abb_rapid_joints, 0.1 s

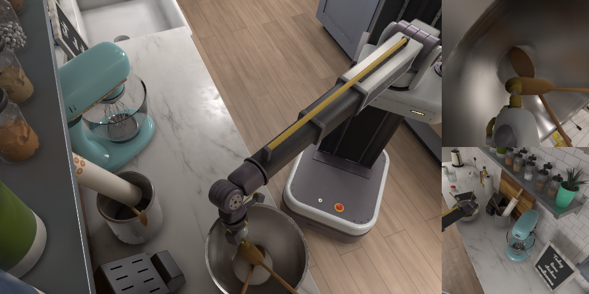R joints 24 90 153 180 25 -90 162, 829 -251 62, 18 39 -90, 6 91 40, 0. Torso joints 650. Camera 1151 -175 1012, -51 -24 -83, -41 91 0
MoveAbsJ [23.6,90.2,153.3,179.7,25.2,-89.7,162.2], vmax, fine, tool0;
g_MoveTo 0.0;
Set_torso [649.9];

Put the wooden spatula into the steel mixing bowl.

MoveAbsJ [23.0,89.6,153.8,180.2,25.0,-88.9,162.3], vmax, fine, tool0;
